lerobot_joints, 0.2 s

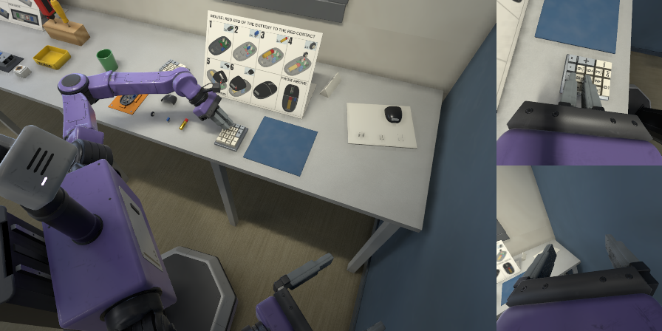R joints 0 77 -118 136 48 87 6, 411 -366 442, 100 3 -7, 3 -100 6, 94. L joints 125 91 51 117 93 59 -49, 494 310 47, 41 -51 -75, -78 -63 0, 15. Torso joints 614. Camera 281 -379 915, 19 49 -85, 88 -47 -6
{"right_j1.pos": 0.1, "right_j2.pos": 76.7, "right_j3.pos": -118.1, "right_j4.pos": 135.9, "right_j5.pos": 47.6, "right_j6.pos": 87.1, "right_j7.pos": 6.1, "right_grip.pos": 100, "left_j1.pos": 125.1, "left_j2.pos": 91.1, "left_j3.pos": 51.0, "left_j4.pos": 116.9, "left_j5.pos": 92.8, "left_j6.pos": 58.9, "left_j7.pos": -48.9, "left_grip.pos": 16, "t1.pos": 613.9}

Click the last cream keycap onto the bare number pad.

{"right_j1.pos": 0.1, "right_j2.pos": 76.7, "right_j3.pos": -118.1, "right_j4.pos": 135.9, "right_j5.pos": 47.6, "right_j6.pos": 87.1, "right_j7.pos": 6.1, "right_grip.pos": 100, "left_j1.pos": 125.1, "left_j2.pos": 91.1, "left_j3.pos": 51.0, "left_j4.pos": 116.9, "left_j5.pos": 92.8, "left_j6.pos": 58.9, "left_j7.pos": -48.9, "left_grip.pos": 32, "t1.pos": 614.0}
